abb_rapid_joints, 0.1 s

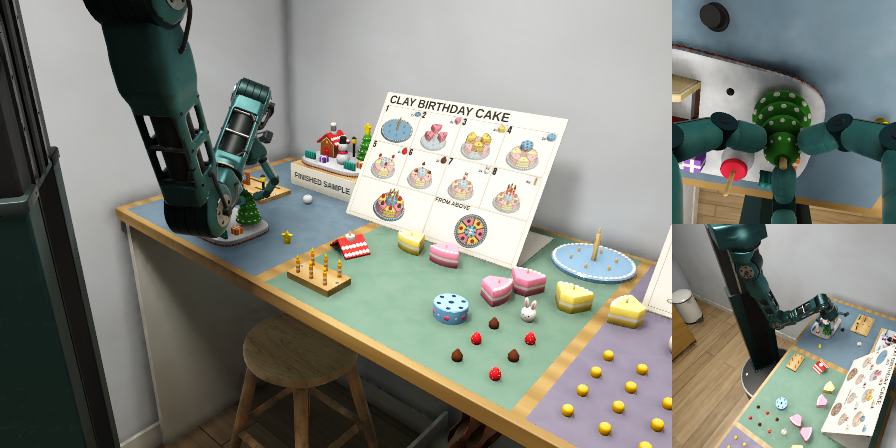R joints -58 9 118 27 -96 143, 240 338 67, 3 0 -100, 25 -97 1, 26, tips 0 -23 136, 17 10 135, -18 10 136. Torso joints 644. Base. Camera 100 -760 498, 27 87 -41, 96 -29 0
MoveAbsJ [-57.6,9.3,118.1,27.1,-96.4,142.9], vmax, fine, tool0;
g_MoveTo 25.8;
Set_thumb [0.0,-22.8,136.0];
Set_index [17.3,10.0,135.3];
Set_middle [-18.0,10.4,135.6];
Set_torso [643.9];
Set_base [0.0,0.0,0.0];

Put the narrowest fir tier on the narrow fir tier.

MoveAbsJ [-57.6,9.3,118.0,27.1,-96.3,142.8], vmax, fine, tool0;
g_MoveTo 30.8;
Set_thumb [0.0,-24.1,136.0];
Set_index [20.5,11.7,136.4];
Set_middle [-20.6,11.7,135.6];
Set_base [-0.2,0.0,0.0];
